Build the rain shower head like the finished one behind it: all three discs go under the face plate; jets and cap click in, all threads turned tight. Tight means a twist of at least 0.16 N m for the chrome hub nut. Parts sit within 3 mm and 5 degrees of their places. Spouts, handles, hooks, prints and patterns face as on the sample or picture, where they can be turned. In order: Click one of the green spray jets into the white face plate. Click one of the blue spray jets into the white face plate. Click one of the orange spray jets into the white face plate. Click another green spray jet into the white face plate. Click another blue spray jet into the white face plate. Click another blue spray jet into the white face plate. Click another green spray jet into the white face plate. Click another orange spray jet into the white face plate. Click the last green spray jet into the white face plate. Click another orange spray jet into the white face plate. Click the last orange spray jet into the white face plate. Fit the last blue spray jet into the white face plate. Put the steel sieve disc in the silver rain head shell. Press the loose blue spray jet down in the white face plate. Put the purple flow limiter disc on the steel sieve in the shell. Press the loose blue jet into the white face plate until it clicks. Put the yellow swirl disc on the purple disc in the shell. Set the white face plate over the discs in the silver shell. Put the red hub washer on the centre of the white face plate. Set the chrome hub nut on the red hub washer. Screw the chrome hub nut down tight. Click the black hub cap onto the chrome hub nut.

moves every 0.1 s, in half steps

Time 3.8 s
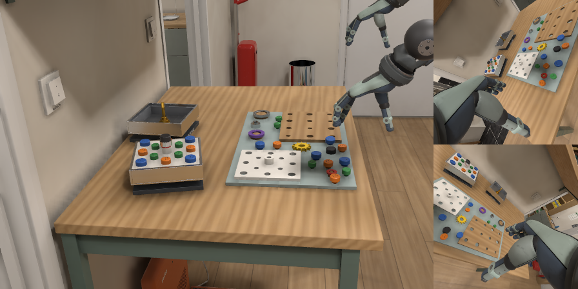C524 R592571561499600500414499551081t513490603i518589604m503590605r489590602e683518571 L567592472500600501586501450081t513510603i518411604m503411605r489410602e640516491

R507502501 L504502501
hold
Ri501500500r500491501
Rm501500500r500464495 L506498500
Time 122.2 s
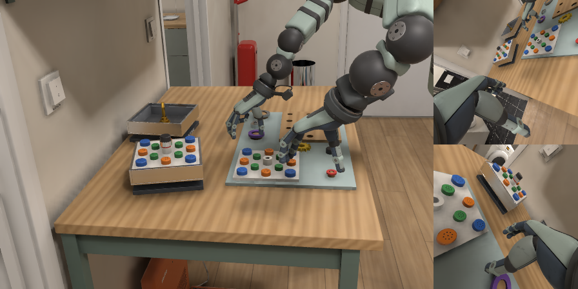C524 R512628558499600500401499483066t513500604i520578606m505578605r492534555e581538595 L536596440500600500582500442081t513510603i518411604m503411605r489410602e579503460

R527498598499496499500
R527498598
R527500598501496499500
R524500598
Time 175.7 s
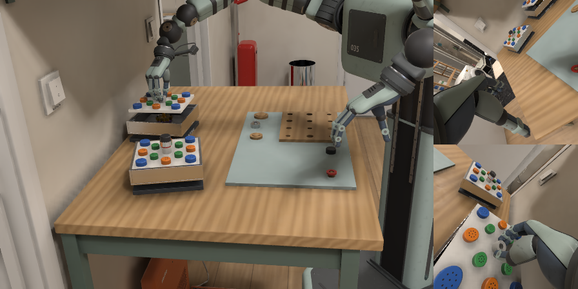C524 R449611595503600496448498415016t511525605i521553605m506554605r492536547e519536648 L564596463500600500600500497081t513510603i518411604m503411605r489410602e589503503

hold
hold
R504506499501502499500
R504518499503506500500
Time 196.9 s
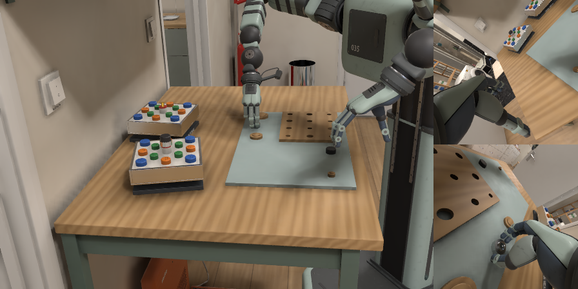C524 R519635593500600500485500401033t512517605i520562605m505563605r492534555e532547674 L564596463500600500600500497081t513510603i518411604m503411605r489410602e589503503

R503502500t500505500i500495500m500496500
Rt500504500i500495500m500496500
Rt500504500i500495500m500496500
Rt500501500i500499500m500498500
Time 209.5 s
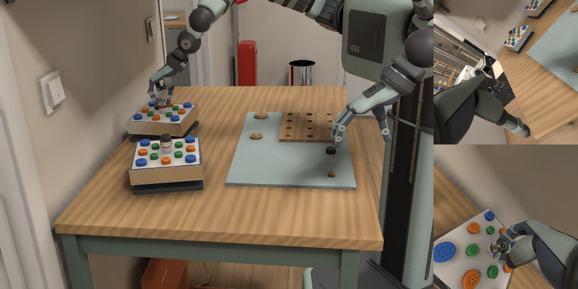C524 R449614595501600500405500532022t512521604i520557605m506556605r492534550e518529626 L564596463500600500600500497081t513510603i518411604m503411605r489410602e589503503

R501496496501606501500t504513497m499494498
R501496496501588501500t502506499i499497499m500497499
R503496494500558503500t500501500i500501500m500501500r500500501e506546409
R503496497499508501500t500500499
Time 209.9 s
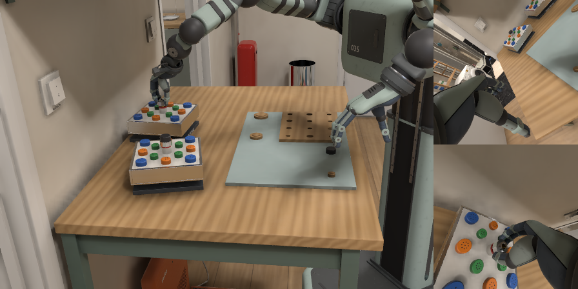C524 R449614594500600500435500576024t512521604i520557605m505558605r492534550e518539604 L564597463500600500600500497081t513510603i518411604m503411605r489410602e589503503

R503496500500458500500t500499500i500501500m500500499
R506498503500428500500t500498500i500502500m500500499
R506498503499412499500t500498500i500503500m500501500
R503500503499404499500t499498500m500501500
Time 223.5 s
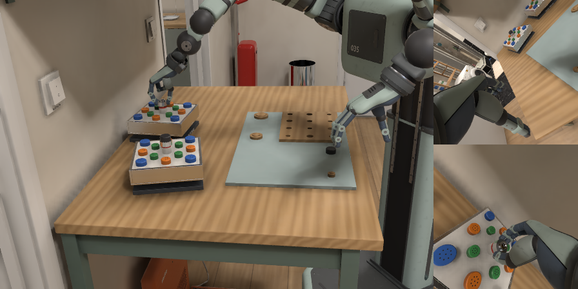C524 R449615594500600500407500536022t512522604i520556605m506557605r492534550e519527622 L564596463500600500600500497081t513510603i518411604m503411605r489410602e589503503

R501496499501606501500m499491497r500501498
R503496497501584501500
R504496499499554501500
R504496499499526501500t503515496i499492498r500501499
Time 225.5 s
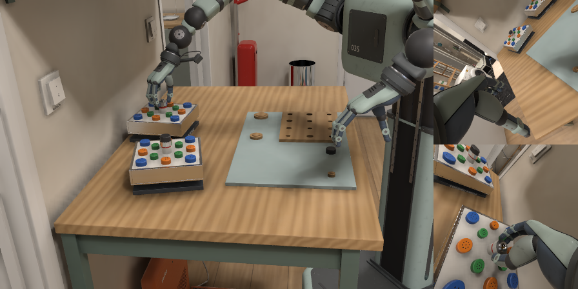C524 R449614594500600500431500427031t512518604i520562606m505561606r492534552e521528639 L564596463500600500600500497081t513510603i518411604m503411605r489410602e589503503

R499498501499396499500t500504501i500494500m501495500
R501498501500406500500t500505500m500495500
R504498501500456500500i500497499m500497499
R506500500500514500500t501509497i499495498m500496498r500500498
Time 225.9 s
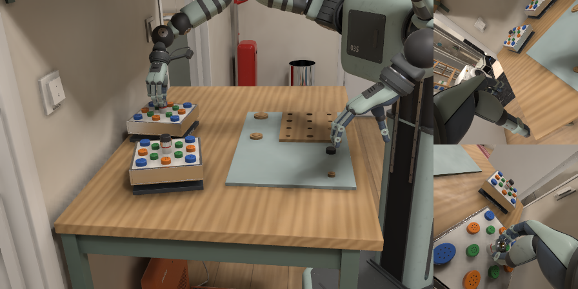C524 R449615595500600500472500404024t512520605i520558605m505557605r492534556e516538638 L564597463500600500600500497081t513510603i518411604m503411605r489410602e589503503

R506498500500562500500t501515496i499491498m500494498
R507498499500592500500t502518495i499491498m500493498r500500497e521452510
R507496499500606500500i499490498
R507498499501608501500t505517495m500493497r500500498
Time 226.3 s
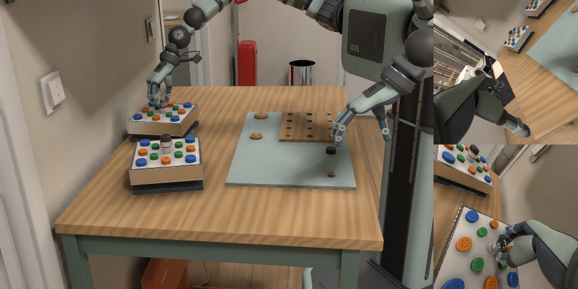C524 R449615595501600500418500443021t510523604i521557606m506556605r492534552e520528640 L564596463500600500600500497081t513510603i518411604m503411605r489410602e589503503

R506498497501608501500t506515496r500500498
R506496497501606501500t506512497i498492498m499494498r500500498
R504496496501608501500t506510497i498493498m499495498r500500498
R503496494501610501500t505509498m500496499r500500498
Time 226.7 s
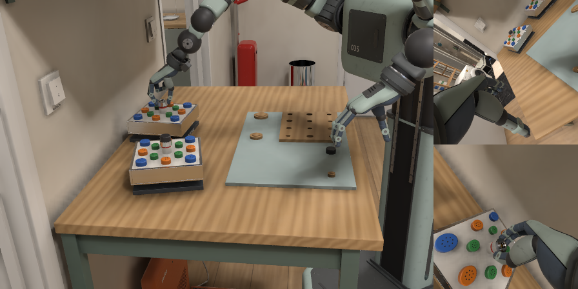C524 R449615595501600500402501519021t511522604i520557606m505555605r492534550e520525625 L564596463500600500600500497081t513510603i518411604m503411605r489410602e589503503

R503496494501608501500t505508498i499494498m500497499r500500498
R501496496501602501500t503507499i499495499m500498500
R503496494500580503500t501503500i500498500m500499500r500500501
R503496494500546503500t500501500i500501500m500501500e496552448
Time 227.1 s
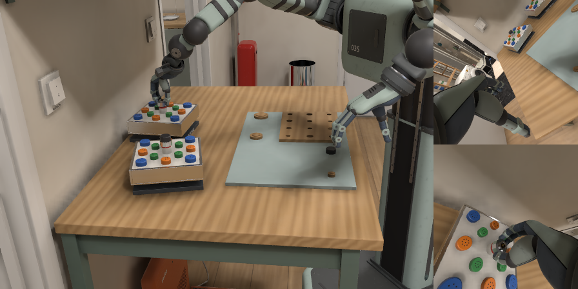C524 R449615594500600500433500574023t511521605i520557606m505557606r492534549e519535604 L564597463500600500600500497081t513510603i518411604m503411605r489410602e589503503

R501498499500486500500t500500499i500501500
R503498503499436499500t501499500i500501500m500499499
R506498503497410500500i500501500m500500499
R504498501499402501500t500497500i500503500m500502499
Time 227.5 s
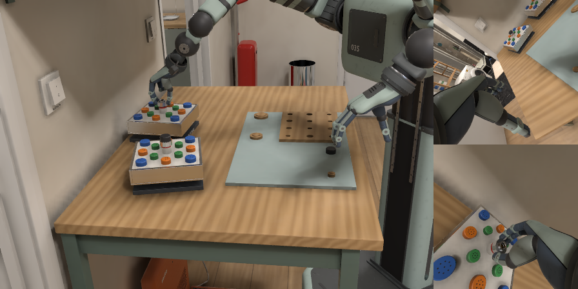C524 R449615594500600500406500535027t511520605i521559606m505559605r492534550e519529616 L564596463500600500600500497081t513510603i518411604m503411605r489410602e589503503

R503498500500398500500i500504500m500502500
R503500500499400499500i500503500m500502500
R501500501499398499500i500501500m500501500e504512586
R500498503499398499500r500500501
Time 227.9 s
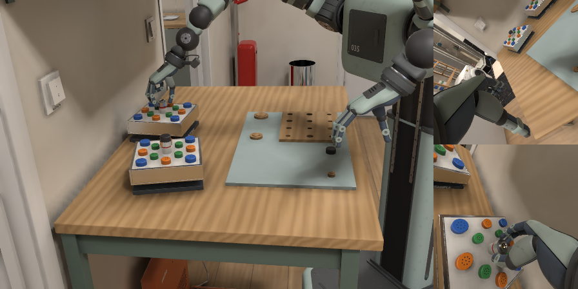C524 R450615594501600500408501461032t511518604i521562606m505561605r492534550e521526636 L564597463500600500600500497081t513510603i518411604m503411605r489410602e589503503

R500498503500398500500t501500500r500500502
R500498500499398501500t502501500i499497499r500500505
R500500500497398500500t501505500i499494499m501496500
R500498500500402500500i500494500
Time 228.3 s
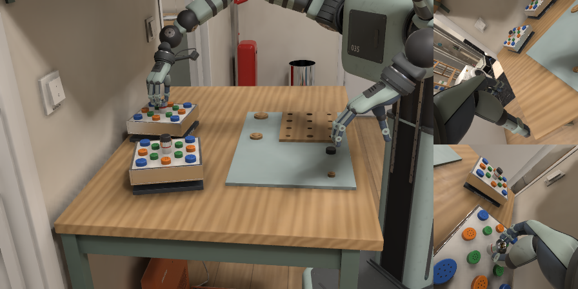C524 R449615595500600500460500408026t512520604i520559605m505559605r492534555e518534641 L564596463500600500600500497081t513510603i518411604m503411605r489410602e589503503

R503498500500446500500t500504500m500496500
R504500499500502500500t500504499i500499500m499500500
R506498500500554500500t501510498i499497499m500498499r500500498
R506498500500588500500t501512497
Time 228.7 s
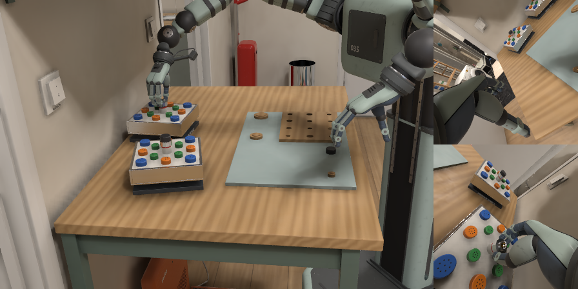C524 R449615595500600500450500413024t512522604i520558605m505558605r492534554e518534640 L564596463500600500600500497081t513510603i518411604m503411605r489410602e589503503

R506498500500604500500t501508498r500500497
R504498499501608501500t502509498i499496499m500496499e511466483
R503498497501608501500t502510497i499494498m500494498r500500498
R503498497501606501500t502511497i499493498m499493498r500500498
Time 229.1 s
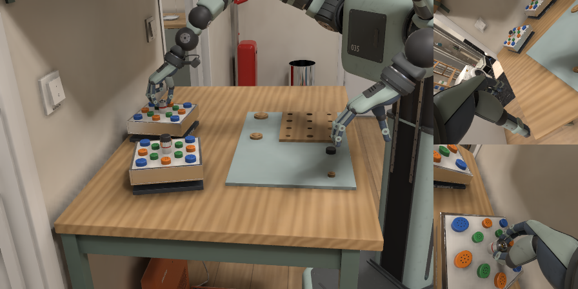C524 R449615595500600500403500476023t512522604i520558605m506558605r492534551e521526637 L564596463500600500600500497081t513510603i518411604m503411605r489410602e589503503

R503496497501606501500t502513496r500500498
R503496497501606501500r500500498
R501496499501606501500t503515496i499491498m500491497r500500498
R501496499501606501500t502513497i499493499m500493498
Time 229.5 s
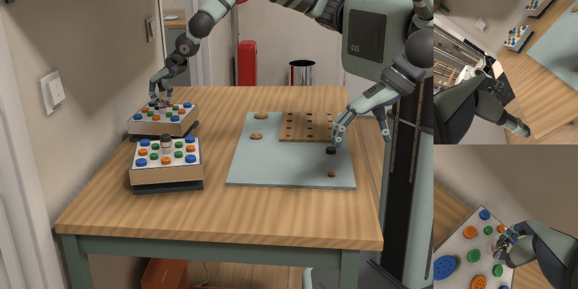C524 R449615594500600501415500552022t512522604i520557605m505557605r492534549e519529616 L564596463500600500600500497081t513510603i518411604m503411605r489410602e589503503

R503496497500586500500t501506499i499497499m500497499r500501500
R503496497499554501500t500501500i500501500m500501500r500500501
R503498500500498500500t501500500i500501500m500501500e499508501
R504498501500442500500t500499500i500502500m500501500e494464568
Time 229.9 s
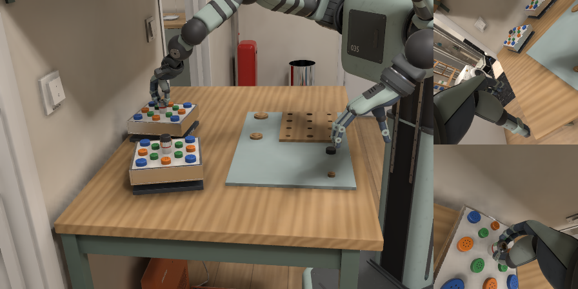C524 R449615594500600501431499573025t512522604i520558605m505559605r492534549e518537604 L564597463500600500600500497081t513510603i518411604m503411605r489410602e589503503

R504498504499412499500i500502500
R504498504499402499500t500498500i500502500m500501500
R503500503499400499500
R501502501499400499500r500500501
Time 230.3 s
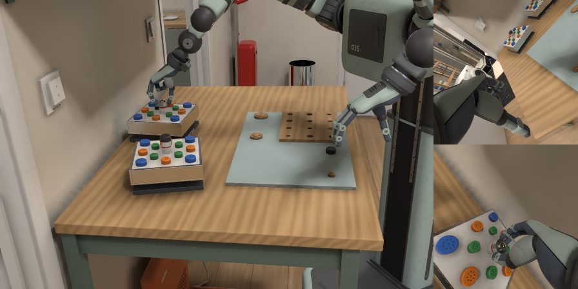C524 R450615594500600500400500501028t512520604i520560605m505561605r492534550e519527627 L564596463500600500600500497081t513510603i518411604m503411605r489410602e589503503

R501502501499398499500
R501500501499398499500t500499500r500500502
R500498503499400499500t500498500i500501500m500501500r500500504
R500498503500400500500t501500500i499500500m501499500r500500505
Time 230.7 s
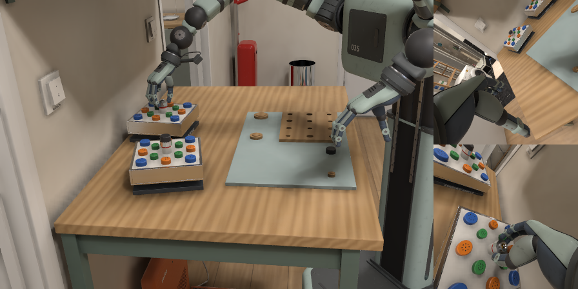C524 R449615594501600500427501432030t512518604i520561605m505561605r492534553e520529641 L564596463500600500600500497081t513510603i518411604m503411605r489410602e589503503

R500498503499398501500t501504500i500496500m501496500
R500500500497400500500m500495500
R501500501500434500500t499500500i500498500m500499500
R503500500500490500500t500505499m500499499r500500499
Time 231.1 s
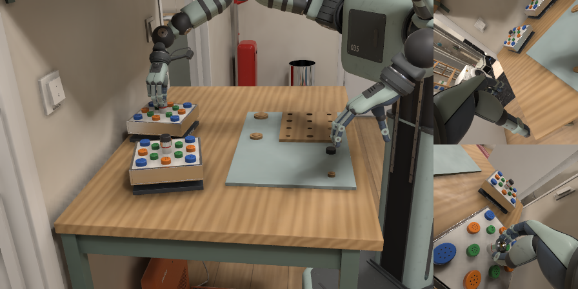C524 R449615595500600500474500403025t513520604i520558605m505557605r492534556e516538639 L564596463500600500600500497081t513510603i518411604m503411605r489410602e589503503

R507498499500544500500t501511498i499496499m500496498r500500498
R508496500500584500500t502516495i499493498m500493497r500500497e520458520
R507496499500602500500t503515496
R506496497501608501500t504515496i499491498m500492498r500500498
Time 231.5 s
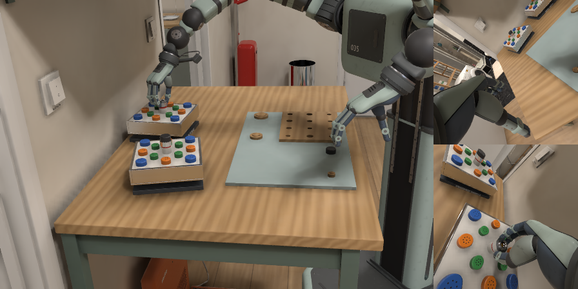C524 R449615595500600500423500436021t511523604i520558605m505556604r492534553e520531642 L564596463500600500600500497081t513510603i518411604m503411605r489410602e589503503

R506496494501608501500r500500498
R506496494501606501500r500500498
R504496496501606501500t504515496r500500498
R503496494501608501500
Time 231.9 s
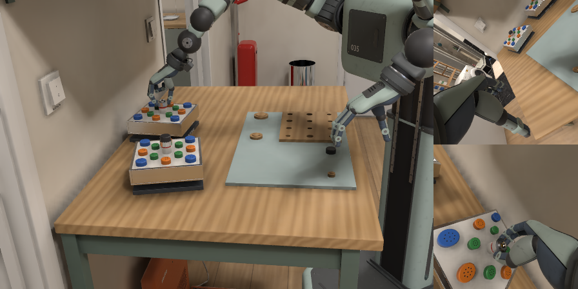C524 R449615595501600500401501511021t511523604i520557605m506555605r492534550e520526630 L564596463500600500600500497081t513510603i518411604m503411605r489410602e589503503

R503494494501608501500m499493497r500500498
R501494496500608503500
R501494496500592503500t505514496i499493498m499494498r500501498
R503494494500562503500i499494498m500495498
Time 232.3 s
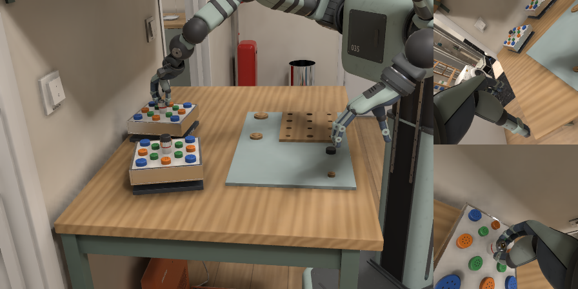C524 R449615595501600500431500572021t511522604i520557605m505555605r492535548e518535607 L564597463500600500600500497081t513510603i518411604m503411605r489410602e589503503

R503494494500534503500t505513496
R501494496499514501500t505512497r500501499
Rt506514496i499492498m500493497
Rt506515496m500492497
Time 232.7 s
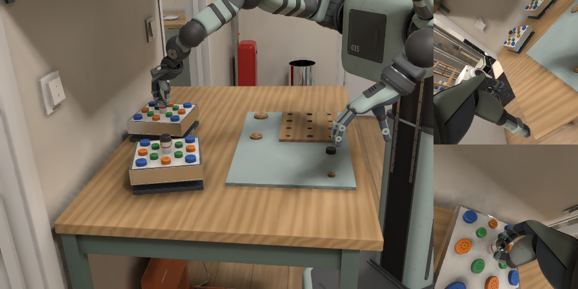C524 R450615595501600500439501579021t511523604i520557605m505556605r492536547e518540601 L564596463500600500600500497081t513510603i518411604m503411605r489410602e589503503

Rm500493497
R501494496501502501500t502507498i499496499m500497499
R500494494500506503500t499500500i500500499m500500501
R499494496499488501500t500499500i500501500m500501500e504484501
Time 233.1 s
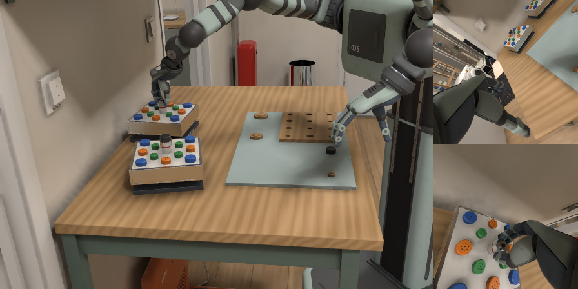C524 R450615594500600500440500580023t510522604i520558605m505557605r492536547e518541600 L564596463500600500600500497081t513510603i518411604m503411605r489410602e589503503

R501496499500458500500t501499500
R504496501500438500500t501499500i500501500m500500499
R504498501497422500500t500499500i500501500m500500499
R503498503499408499500t500497500i500503500m500501499
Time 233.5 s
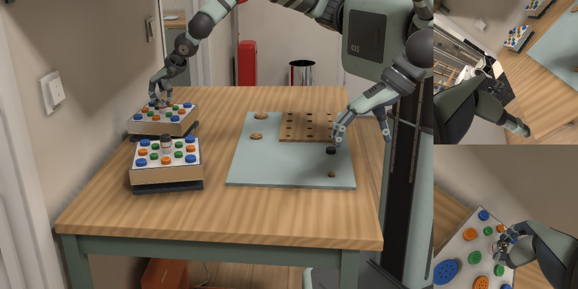C524 R449615594500600500408500540027t511520604i520560605m505560605r492536547e519529613 L564596463500600500600500497081t513510603i518411604m503411605r489410602e589503503

R503500503500400500500i500502500
R503500503499398499500i500501500
R503498503499398499500t501499500m500501500r500499503
R501498501497398500500r500499504
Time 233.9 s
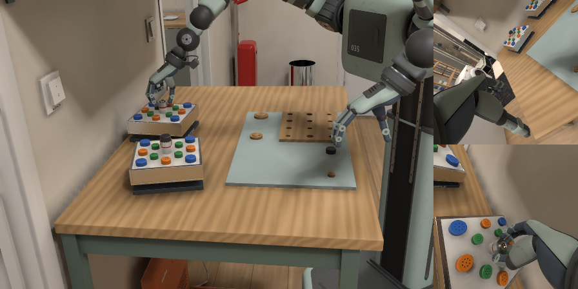C524 R450615594501600500406501466030t511518604i520562605m505561605r492535548e521524632 L564596463500600500600500497081t513510603i518411604m503411605r489410602e589503503

R501498501497396500500
R499498501499396501500t501500500m501501500r500499505
R499498501500396500500t501503500i500497500m501497500r500499505
R500498500500398500500t501504500i500496500m501496500
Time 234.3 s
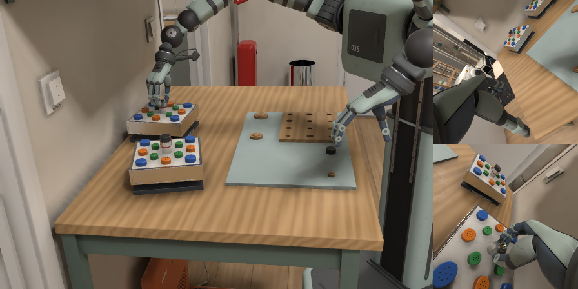C524 R449615595500600500457500410028t512519604i520560605m505560605r492534554e519532639 L564596463500600500600500497081t513510603i518411604m503411605r489410602e589503503

R503500500500434500500i500496500
R504500501500490500500t500501500i500501500m500501500
R504498499500544500500t500507499i499498500m499498500r500500499
R506496497500584500500t501513497i499495499m499495499r500500497
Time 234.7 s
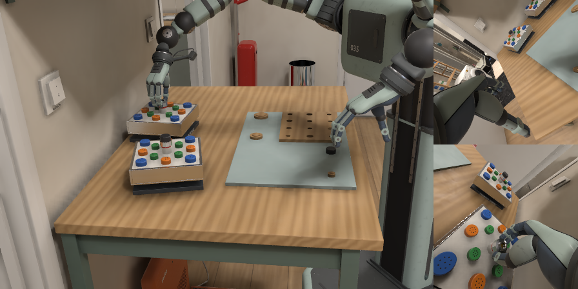C524 R449615595500600500454500411025t512521604i520559605m505558605r492534555e517535638 L564596463500600500600500497081t513510603i518411604m503411605r489410602e589503503

R507496499500602500500t502516496i499492498m500493498e521452504
R504498499501608501500r500500498
R503498497501606501500t504515496i499491498m500491497r500500498
R503496497501608501500i499491498r500500498
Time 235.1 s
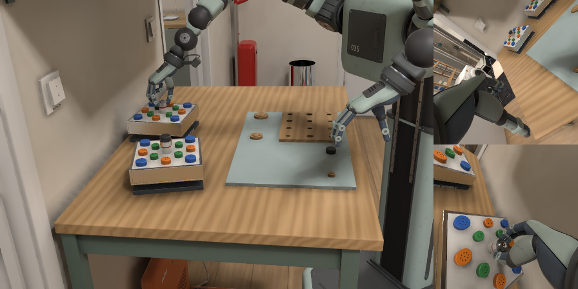C524 R449615595501600500404501471022t511523604i520558605m505557605r492534552e521525636 L564596463500600500600500497081t513510603i518411604m503411605r489410602e589503503

R503496497501608501500r500500498
R503496497501608501500r500500498
R501496496501608501500
R500496497501608501500m500494498r500500498
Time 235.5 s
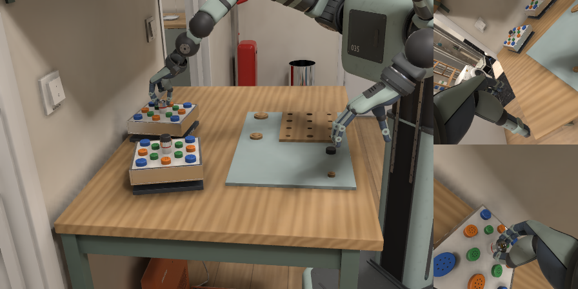C524 R449615595501600500413500549021t511522604i520557605m505556605r492534549e520528615 L564596463500600500600500497081t513510603i518411604m503411605r489410602e589503503

R501496496500590503500t502507498i499496499m500497499r500500499
R501496496500562503500t500501500i500501500m500501500r500500501
R503498497500510500500t501500500i500501500e496522487
R503498500499452499500t501500500i500501500m500501500
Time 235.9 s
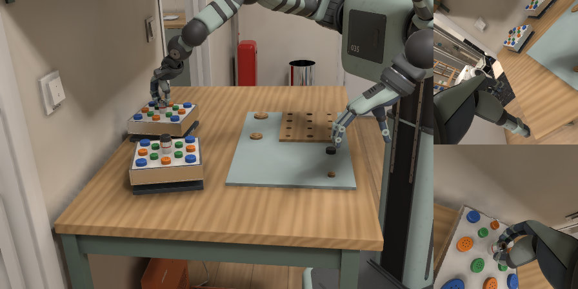C524 R449615594500600501428500570025t510521604i520558605m505558605r492534550e519537603 L564597463500600500600500497081t513510603i518411604m503411605r489410602e589503503

R503498503499418499500t501499500i500501500
R504498501497404500500t500499500i500502500m500501500
R504500501497400500500t500497500i500503500m500502499
R504500501499400499500i500501500
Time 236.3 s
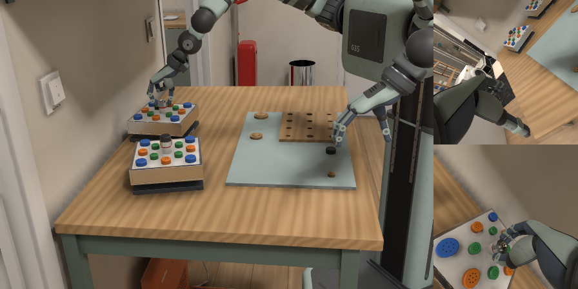C524 R450615594500600500400500505029t511519604i520561605m505560605r492534550e520526624 L564596463500600500600500497081t513510603i518411604m503411605r489410602e589503503

R503500503500398500500
R501500501500398500500
R501500501499398499500r500500501
R500498503499400499500t501500500i500501500m500500501r500500503
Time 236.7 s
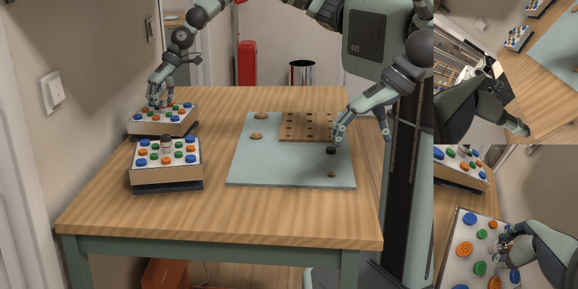C524 R449615594500600500424500435030t511518604i520560605m505561604r492534550e521527639 L564596463500600500600500497081t513510603i518411604m503411605r489410602e589503503

R500498503499398499500t502504500i500497500m500498501r500500505
R500498500499398501500t502505500i500495500m500496501
R501500501499424501500m500495500
R503500500500480500500t500504499i499499499m500499499
